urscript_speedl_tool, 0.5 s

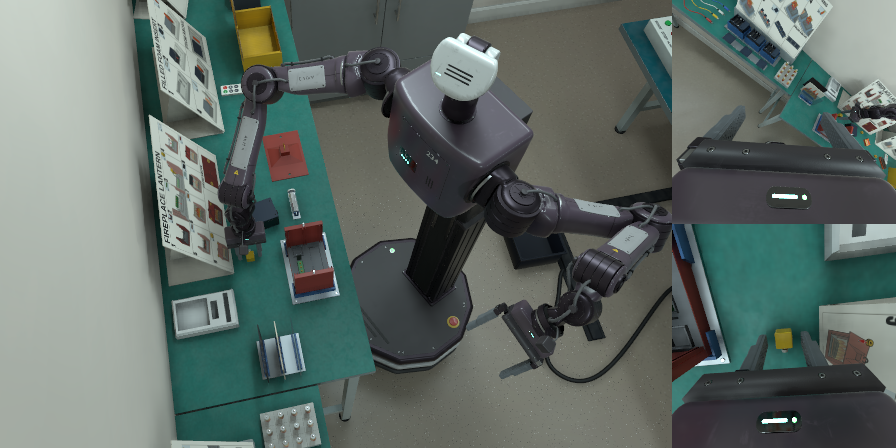R -219 1720 767, 4 99 -17, -98 0 -19, 48. L 343 1278 359, -68 70 -20, -58 -36 73, 110. Base. Camera 1748, 2 89 45, 100 -2 0

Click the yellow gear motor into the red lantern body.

speedl(in_tool([-0.001, 0.000, 0.004, 0.00, 0.00, 0.00]), a=5) # right
rq_move(237) # right
speedl(in_tool([0.000, 0.000, 0.000, 0.00, 0.00, 0.00]), a=5) # left
rq_move(0) # left
set_base([0.000, 0.000, 0.000])
